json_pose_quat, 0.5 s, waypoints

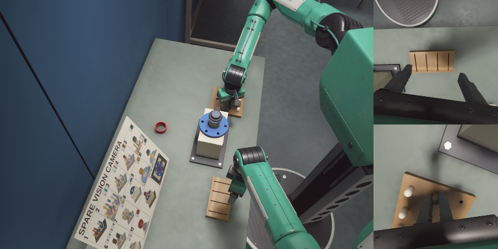R 333 -372 34, 0 1 -100, 100 9 0, 13. L 452 61 177, 1 0 -100, 60 80 0, 90. Base. Camera 724 383 1115, -14 -54 -83, -98 21 3
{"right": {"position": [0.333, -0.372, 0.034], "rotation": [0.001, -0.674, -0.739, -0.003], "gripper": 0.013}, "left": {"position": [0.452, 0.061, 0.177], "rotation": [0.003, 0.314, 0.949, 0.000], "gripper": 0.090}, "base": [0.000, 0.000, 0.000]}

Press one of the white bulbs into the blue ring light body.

{"right": {"position": [0.334, -0.370, 0.069], "gripper": 0.000}}
